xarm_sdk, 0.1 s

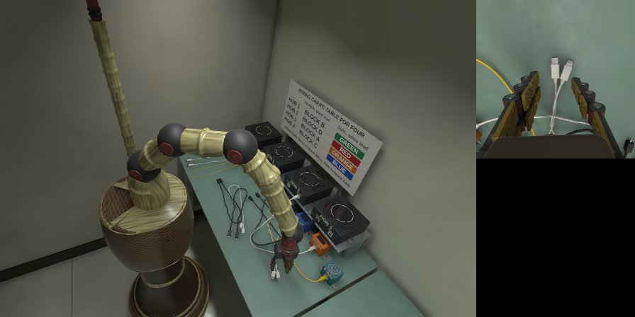R 533 -355 75, 0 0 -100, -97 25 0, 50. Base. Camera 124 -779 1164, 27 71 -65, 95 -30 7
arm.set_servo_cartesian([533.4, -355.1, 74.8, -179.8, 0.1, -104.5])
arm.set_gripper_position(322)
base.move(0.0, 0.0, 0.0)

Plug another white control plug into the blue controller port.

arm.set_servo_cartesian([533.4, -361.0, 71.0, -180.0, -0.9, -105.0])
arm.set_gripper_position(194)
